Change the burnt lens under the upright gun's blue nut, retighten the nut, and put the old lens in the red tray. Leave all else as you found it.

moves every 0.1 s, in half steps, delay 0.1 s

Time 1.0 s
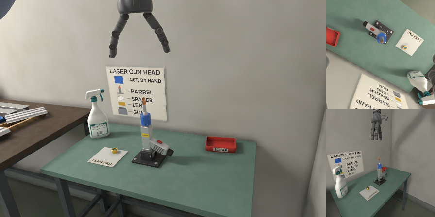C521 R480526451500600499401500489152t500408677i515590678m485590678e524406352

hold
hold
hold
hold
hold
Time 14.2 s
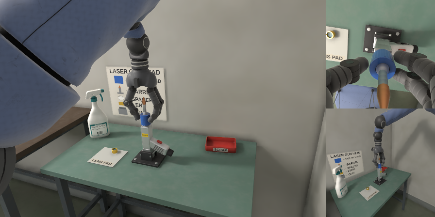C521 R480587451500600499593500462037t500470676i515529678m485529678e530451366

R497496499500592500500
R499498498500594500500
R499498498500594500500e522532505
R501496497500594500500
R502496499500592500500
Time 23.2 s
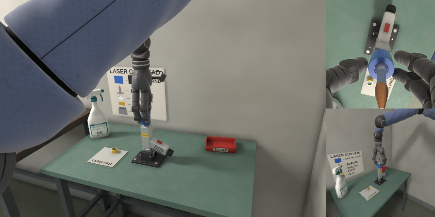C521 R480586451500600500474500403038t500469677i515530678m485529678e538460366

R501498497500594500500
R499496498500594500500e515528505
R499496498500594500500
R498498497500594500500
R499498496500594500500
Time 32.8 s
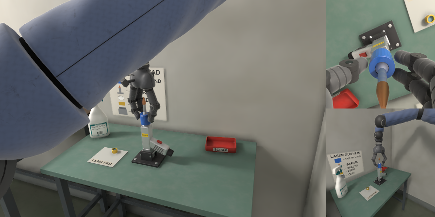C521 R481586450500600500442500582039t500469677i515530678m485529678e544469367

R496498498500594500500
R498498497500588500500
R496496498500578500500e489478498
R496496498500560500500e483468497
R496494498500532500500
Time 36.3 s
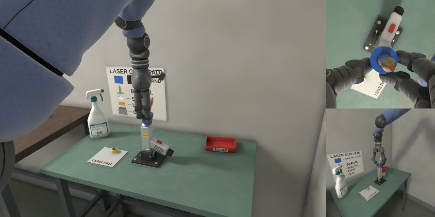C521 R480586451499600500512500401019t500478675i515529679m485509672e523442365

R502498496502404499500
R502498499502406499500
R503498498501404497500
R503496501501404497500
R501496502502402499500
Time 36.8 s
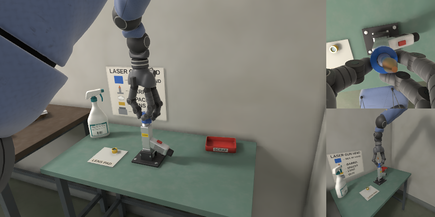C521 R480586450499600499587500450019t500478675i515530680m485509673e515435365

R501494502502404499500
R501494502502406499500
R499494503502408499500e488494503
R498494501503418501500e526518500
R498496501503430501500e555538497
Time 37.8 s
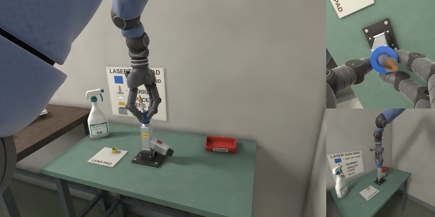C521 R480585450501600499574500568018t500478675i515529680m485509673e513434365

R498498501504500502500e528520496
R498498501505500504500e546528489
R499498498508502504500e554532484
R498496497509502506500
R502496496512500507500e553530472
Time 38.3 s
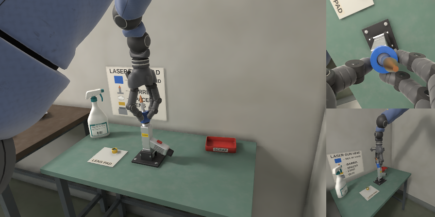C521 R480585450499600501574500568018t500478675i515529680m485509673e520438363

R504498495512500507500
R503498493513502508500
R503498493513502508500
R503498493511500509500t500509497i500482494m500505502
R503498493510500508500m500504502
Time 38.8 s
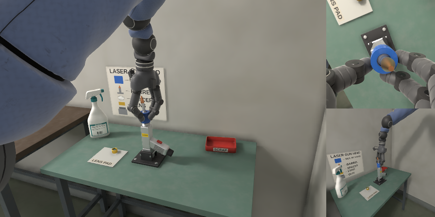C521 R481586449492599511574498568019t500478675i515529680m485510673e532444353

R501498494508502504500m500504502
R499498496507500503500
R498498497
hold
hold
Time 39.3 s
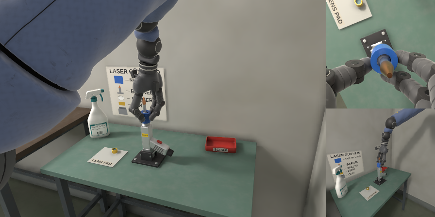C521 R482586448488598518574497568020t500478675i515530680m485511674e539448347

R498498497497500499500
R498496497495500496500
R497496499493500493500
R497496499493500493500
R497496499493500493500
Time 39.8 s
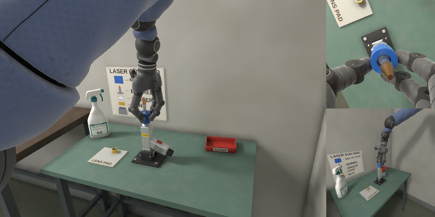C521 R482586448490598514574497568020t500478675i515530680m485511674e536446350

R498496497493502493500
R498496497496502493500t500508498m500502501
R499496498497500495500
hold
hold
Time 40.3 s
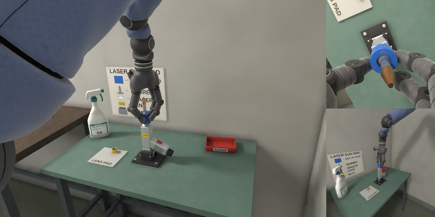C521 R482586448496600509574497567020t500477676i515529680m485511674e529442355

hold
Rt500505498i500492498m500501500
Rt500501500i500500501m500500499
Rt500498500i500501500m500502500
Rt500497500i500502500m500504501
Rt500496500i500503499m500505501
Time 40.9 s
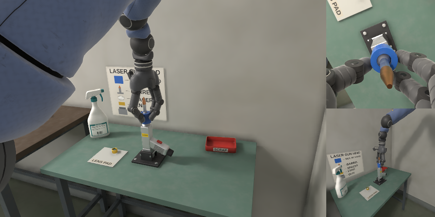C521 R482586448496600509574497567022t500477676i515531681m485511674e528442356

Rt500492500i500506498m500515502
Rt500492500i500504498m500516502
Ri500500499m500514503
Ri500497499m500509502
Ri500497500
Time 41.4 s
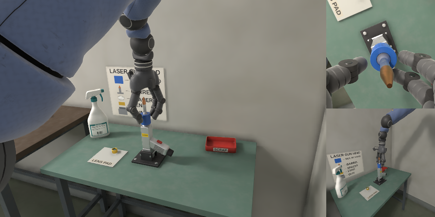C521 R482586448496600509574497567042t500467676i515536678m485527676e528442356

hold
hold
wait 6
R496498501497500499500
R492498503494500499500
R492496506493500497500
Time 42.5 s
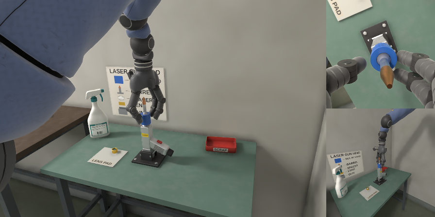C521 R482586448497600508574497567043t500467676i515533678m485531678e528441357

R493496507493500497500e492510527
R493496507493500497500e499518527
R493496507493500497500e497518528
R493496504495500496500e497512524
R496496501
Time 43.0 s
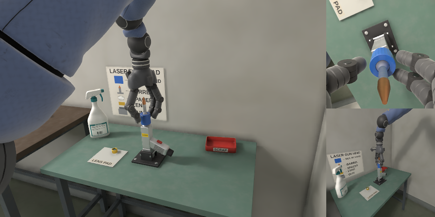C521 R480586450499600501574500567043t500467676i515533678m485531678e525443363

R498496497500500500500
hold
R499498498
Rt500504501i500495500m500496501
R500502500
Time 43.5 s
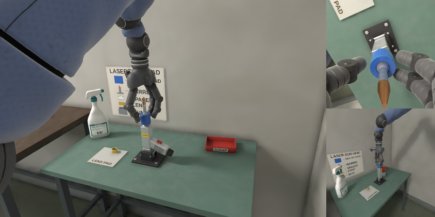C521 R480585450499600500574500567043t500467676i515533678m485531678e525443364

Rt500504500i500495500m500496500
R501500497t500506500i500495500m500494500
Rt500506500i500495500m500494500
Ri500495500
Rt500502500i500499500m500499500
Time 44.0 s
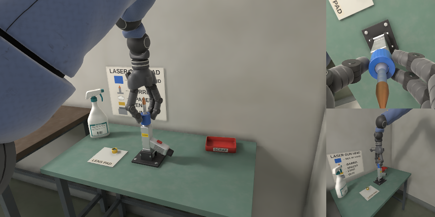C521 R480586450500600500574500567031t500473677i515526678m485525678e525444364

R499496498t500506497i500496498m500496498
R499494498t500510496i500492497m500493497
R499492498t500513495i500490497m500490497
R497488499m500491497
R497486499
hold
R498492497
hold
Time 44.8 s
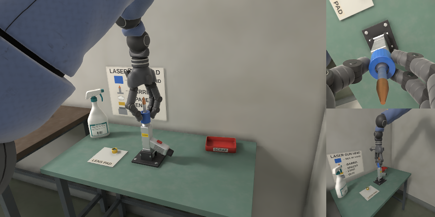C521 R480585450500600500574500567028t500474676i515525678m485523678e524443364

hold
R501494497
R501488497
R501472497
R498454497
R496428498500504500500e509494477
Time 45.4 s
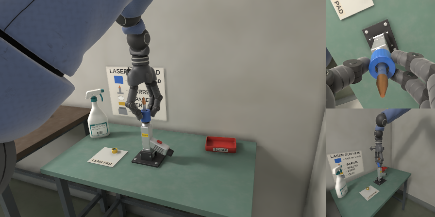C521 R480582450499600500574500567028t500474676i515525678m485523678e524442362

R499410498499510498500e518500473
R499402498499516498500e506488472
R502410496500518500500
R517446486500520500500
R537488473499520498500
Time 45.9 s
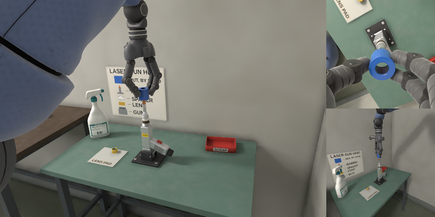C521 R481560450499600501581500559028t500474676i515525678m485523678e526437353

R554528462497520499500
R562552456498522501500
R564562455500522500500
R561562455501520497500e548538471
R561560455501520497500e542536470
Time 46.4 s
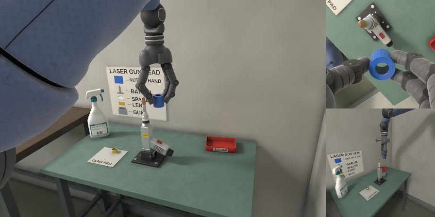C521 R496568440499600500591501542028t500474676i515525678m485523678e538445344

R561558455499520498500e546544467
R563562454499520498500e552554466
R564562455500520500500e551554464
R562560456500520500500e548552464
R563560454501520497500e543554464
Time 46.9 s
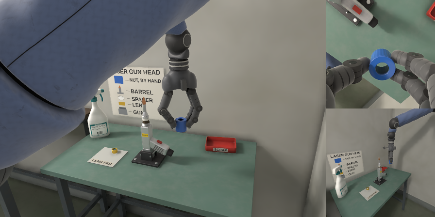C521 R513587428499600500597501523028t500474676i515525678m485523678e551458333

R563560454501520497500
R562560456499520498500
R559564459499516498500
R552570463501512497500
R536576474
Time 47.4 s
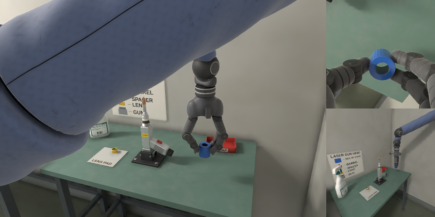C521 R531605416499600499600501505028t500474676i515525678m485523678e562471322

R521576484
R509558492
R502536496
R499512498
R496500498500502500500
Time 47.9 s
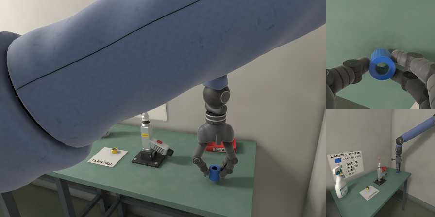C521 R537623412500600500600500503028t500474676i515525678m485523678e566481323

hold
hold
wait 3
R500496500
hold
hold
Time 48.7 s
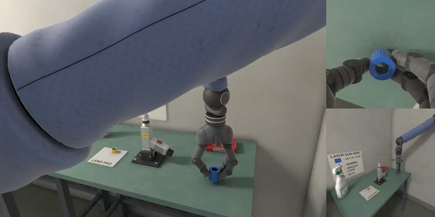C521 R537624412500600499600500502028t500474676i515525678m485523678e566482323

hold
R497498499
R497502499
R499506498
R499508498
R499508498
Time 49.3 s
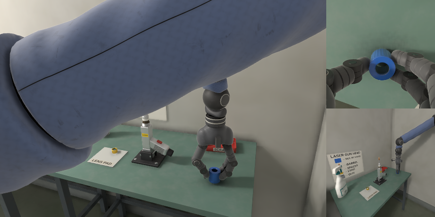C521 R537625412500600499600500502028t500474676i515525678m485523678e567483323

R499506498
R499506498
R499496498
hold
hold
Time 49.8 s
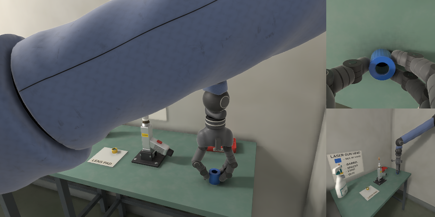C521 R537627412500600500600500502027t500474676i515525678m485523678e567484324

hold
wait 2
R497496499t500508498i500493498m500494499
Rt500502500i500498500m500498500
Rt500499500i500501500m500501500
R498492497t500498500i500502500m500502500
